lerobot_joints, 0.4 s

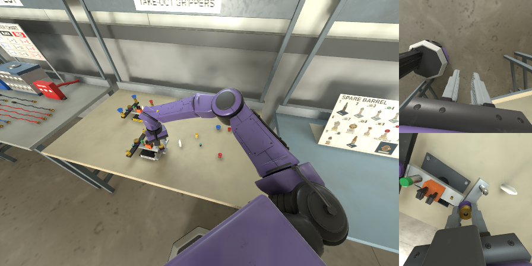R joints 103 11 55 68 94 78 -155, 589 -71 88, 0 1 -100, -1 -100 -1, 25. L joints 134 104 62 126 -37 -137 2, 350 429 221, 0 0 -100, 96 27 0, 26. Torso joints 735. Base. Head -30 48. Camera 118 -39 669, 58 -33 -75, -50 -87 0
{"right_j1.pos": 103.0, "right_j2.pos": 11.4, "right_j3.pos": 54.9, "right_j4.pos": 67.6, "right_j5.pos": 94.1, "right_j6.pos": 78.1, "right_j7.pos": -154.9, "right_grip.pos": 27, "left_j1.pos": 133.6, "left_j2.pos": 103.8, "left_j3.pos": 61.9, "left_j4.pos": 125.7, "left_j5.pos": -37.4, "left_j6.pos": -137.3, "left_j7.pos": 2.3, "left_grip.pos": 28, "t1.pos": 734.7, "forward.pos": 0.0, "left.pos": 0.0, "turn_left.pos": 0.0, "pan.pos": -29.9, "tilt.pos": 48.4}

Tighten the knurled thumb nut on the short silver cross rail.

{"right_j1.pos": 103.4, "right_j2.pos": 11.0, "right_j3.pos": 53.9, "right_j4.pos": 67.6, "right_j5.pos": 95.3, "right_j6.pos": 77.3, "right_j7.pos": -133.3, "right_grip.pos": 0, "left_j1.pos": 133.6, "left_j2.pos": 103.8, "left_j3.pos": 61.7, "left_j4.pos": 125.7, "left_j5.pos": -37.6, "left_j6.pos": -137.2, "left_j7.pos": 2.1, "left_grip.pos": 28, "t1.pos": 735.3, "forward.pos": 0.0, "left.pos": 0.0, "turn_left.pos": 0.0, "pan.pos": -29.8, "tilt.pos": 48.4}
